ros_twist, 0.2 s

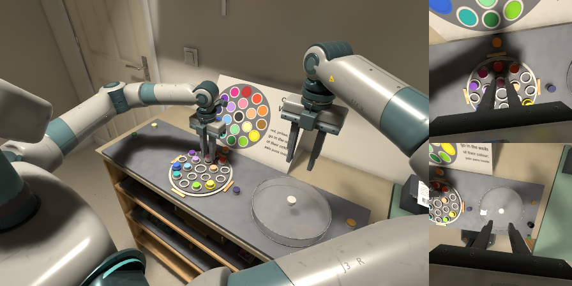R 560 -270 248, 0 0 -100, 0 -100 0, 44. L 606 70 68, 0 0 -100, 0 -100 0, 25. Base. Camera 54 -364 664, 64 47 -61, 58 -81 -1

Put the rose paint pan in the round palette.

right_twist: {linear: {x: 0.000, y: 0.000, z: 0.000}, angular: {x: 0.00, y: 0.00, z: 0.00}}
right_gripper: {position: 0.044}
left_twist: {linear: {x: -0.003, y: 0.002, z: -0.028}, angular: {x: 0.00, y: 0.00, z: 0.00}}
left_gripper: {position: 0.000}
cmd_vel: {linear: {x: 0.000, y: 0.000}, angular: {z: 0.00}}
